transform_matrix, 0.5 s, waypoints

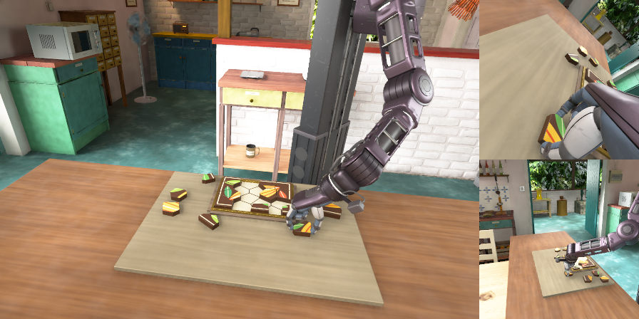R 177 -543 28, 1 0 -100, -85 -53 -1, 23, tips 12 14 104, 13 63 105, 5 36 57, -8 34 52, -17 33 47. Base. Camera 445 -1028 497, -62 62 -48, 69 72 4
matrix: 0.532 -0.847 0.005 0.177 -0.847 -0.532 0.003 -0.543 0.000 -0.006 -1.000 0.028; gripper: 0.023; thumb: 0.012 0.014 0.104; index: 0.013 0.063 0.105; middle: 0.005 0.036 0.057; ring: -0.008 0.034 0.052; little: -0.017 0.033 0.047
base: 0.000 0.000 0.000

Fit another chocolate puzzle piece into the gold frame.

matrix: 0.567 -0.823 0.006 0.174 -0.823 -0.567 0.004 -0.543 0.000 -0.007 -1.000 0.059; gripper: 0.008; thumb: 0.013 0.026 0.102; index: 0.014 0.053 0.103; middle: 0.005 0.036 0.054; ring: -0.008 0.034 0.049; little: -0.017 0.033 0.044
